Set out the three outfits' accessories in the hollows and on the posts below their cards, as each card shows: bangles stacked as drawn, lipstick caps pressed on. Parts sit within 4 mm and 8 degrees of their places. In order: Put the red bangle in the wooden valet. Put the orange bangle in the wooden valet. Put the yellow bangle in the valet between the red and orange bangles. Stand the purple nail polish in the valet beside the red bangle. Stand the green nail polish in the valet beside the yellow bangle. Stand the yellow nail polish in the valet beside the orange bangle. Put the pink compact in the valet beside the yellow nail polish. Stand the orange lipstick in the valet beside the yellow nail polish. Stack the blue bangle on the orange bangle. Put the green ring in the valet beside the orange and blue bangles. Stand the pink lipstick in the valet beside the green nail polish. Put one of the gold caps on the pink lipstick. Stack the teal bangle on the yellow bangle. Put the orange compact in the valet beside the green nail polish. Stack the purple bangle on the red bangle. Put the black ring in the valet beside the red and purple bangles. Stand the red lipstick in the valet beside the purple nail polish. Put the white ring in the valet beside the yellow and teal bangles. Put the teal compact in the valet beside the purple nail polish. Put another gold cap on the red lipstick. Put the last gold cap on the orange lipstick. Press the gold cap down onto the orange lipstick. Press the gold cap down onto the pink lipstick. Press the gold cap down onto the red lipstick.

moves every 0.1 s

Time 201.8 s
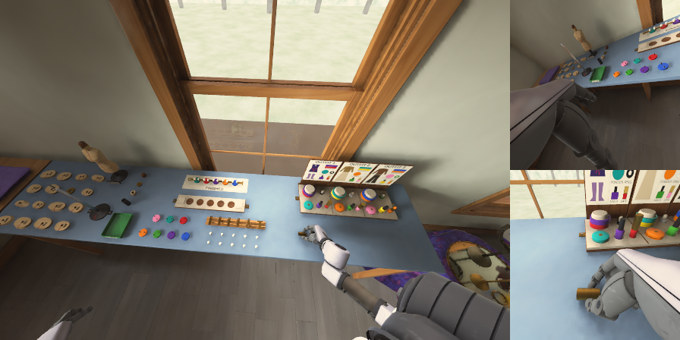C554 R563721312447584513546515588005t513531624i522560625m505544571r489540562l473538557e609638220 L380665227500600500559500420096t515512623i526395624m505394625r484394622l460398603e430631135

Rm500500497l500500498
Rm500500497r500500497l500500498
R502499501
R511494503500499497500m500500497r500501497l500501498
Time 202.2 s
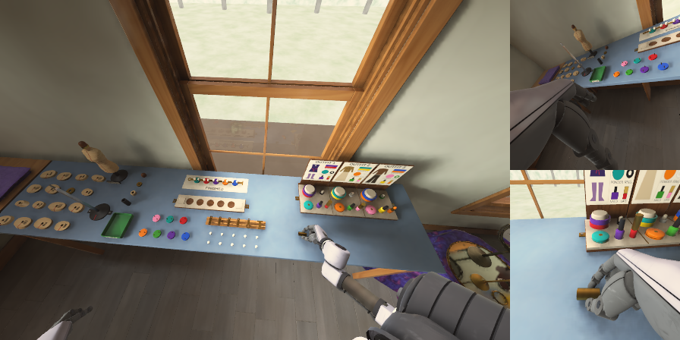C554 R563721312447584513546516588005t514532624i522560625m505544567r489540559l473538554e609638221 L380665227500600500559500420096t515512623i526395624m505394625r484394622l460398603e430631135

R524487506500499492500
R539484510499498487500m500500497l500501498
R547484513498498484500m500501498r500501499l500501498
R551485515498498481500
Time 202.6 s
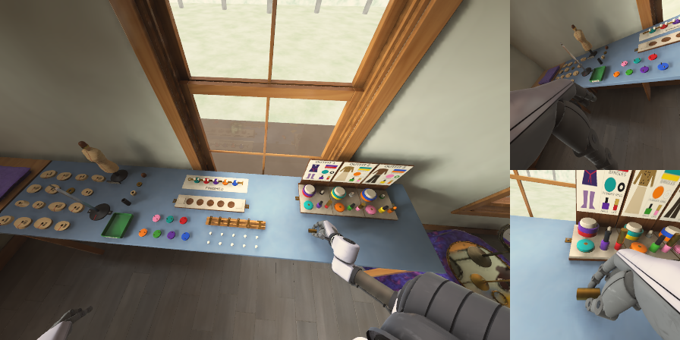C554 R578716316461592510545509589005t514532624i522560625m505544564r488542557l473539552e621631227 L380665227500600500559500420096t515512623i526395624m505394625r484394622l460398603e430631135

R552486515498498480500
R550488514498497480500
R549489513498497480500
R549489513498497479500
